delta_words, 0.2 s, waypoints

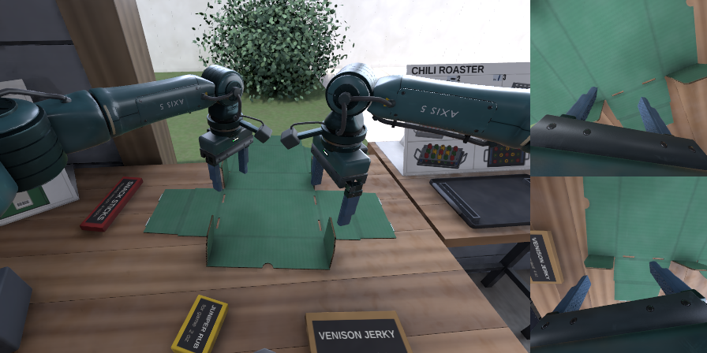R 123 333 363, 0 100 1, -27 -1 96, 104. L -79 361 466, -1 100 1, -63 1 -78, 73. Base. Camera 448, 0 61 79, 100 0 0

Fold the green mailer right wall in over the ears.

R left 3 down 49 near 37 cw 13 open 6 L right 28 down 34 near 20 tipnear 1 ccw 27 open 29 B500500500
